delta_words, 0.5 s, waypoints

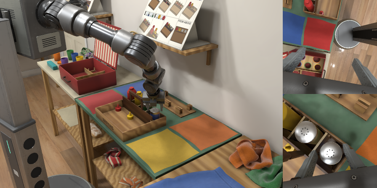R 49 741 1339, 6 90 44, 99 0 -13, 60. L -357 367 1617, 9 98 -15, -84 0 -54, 110. Base. Camera 842, -1 44 90, 100 3 0

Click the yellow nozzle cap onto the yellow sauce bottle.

R left 16 up 26 near 12 tipnear 1 cw 6 tipleft 1 close 3 L right 0 tipaway 0
